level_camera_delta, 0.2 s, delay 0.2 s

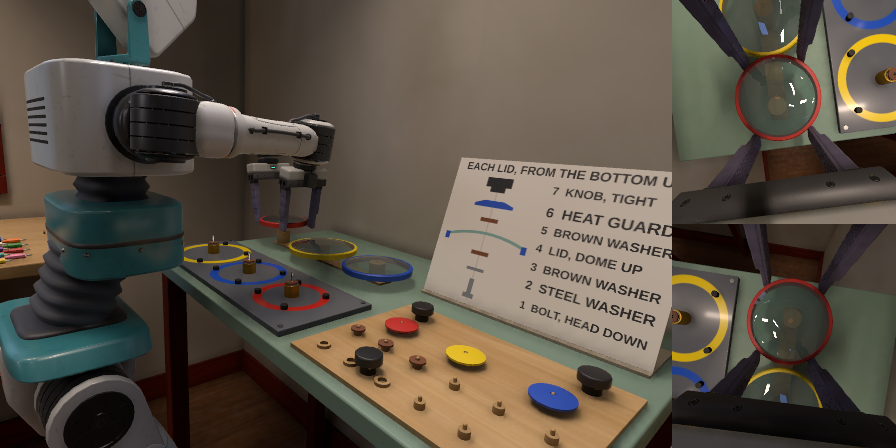R -99 242 1185, -10 99 12, 77 0 63, 85. L -187 243 1293, 10 99 -12, -77 0 -64, 85. Base. Camera 308, 1 19 98, 100 -4 0

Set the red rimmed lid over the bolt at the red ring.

R510492417501500502490 L517492409498501499499 B500500500
